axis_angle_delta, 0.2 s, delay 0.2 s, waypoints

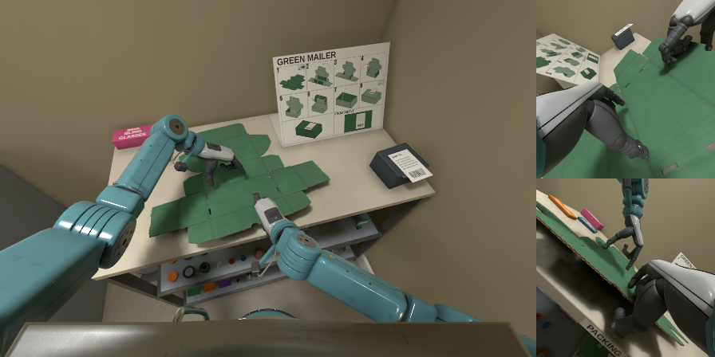R 401 16 43, 34 13 -93, 87 34 37, 29, tips 16 16 107, 16 77 107, 6 44 74. L 532 127 50, -16 -7 -98, -40 91 0, 62, tips 15 5 124, 15 -100 125, 6 -44 73. Base. Head 0 54. Camera 118 0 623, 58 0 -81, 0 -100 0

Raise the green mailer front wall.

right position: -0.2 -0.2 -3.8; rotation: 0.43 -0.90 0.00 2.1; gripper: 2.8; thumb: 0.0 0.1 -0.2; index: 0.0 0.0 0.0; middle: 0.0 0.0 0.0
left position: -0.6 -1.0 -4.0; rotation: -0.35 0.81 -0.46 4.3; gripper: 6.5; thumb: 0.0 0.2 0.0; index: 0.0 -0.1 0.0; middle: 0.0 0.0 0.1
base: 0.0 0.0 -0.1
